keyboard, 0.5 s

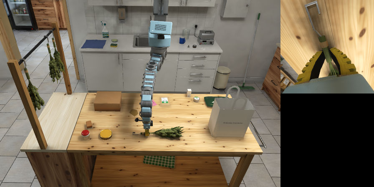R 67 1286 1245, 5 100 0, 2 0 100, 15. Base. Camera 2207, 0 58 82, 100 -1 0

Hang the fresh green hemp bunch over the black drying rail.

> d2 r77 j19 x5
